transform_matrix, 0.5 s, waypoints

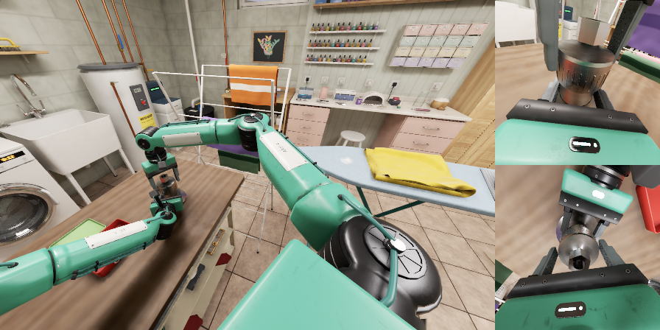R 729 -193 104, -1 1 -100, -2 100 1, 83. L 733 -193 43, 87 -44 -21, -46 -89 0, 61. Base. Camera 119 -64 576, 57 -58 -58, -71 -71 0
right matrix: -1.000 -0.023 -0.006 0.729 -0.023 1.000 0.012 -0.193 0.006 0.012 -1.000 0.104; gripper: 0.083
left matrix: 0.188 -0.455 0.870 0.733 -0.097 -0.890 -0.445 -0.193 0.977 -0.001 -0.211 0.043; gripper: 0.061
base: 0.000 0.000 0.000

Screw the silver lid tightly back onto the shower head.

right matrix: -0.420 -0.907 -0.009 0.728 -0.907 0.420 0.008 -0.193 -0.004 0.011 -1.000 0.104
left matrix: 0.184 -0.456 0.871 0.734 -0.098 -0.890 -0.445 -0.193 0.978 -0.003 -0.208 0.043; gripper: 0.048
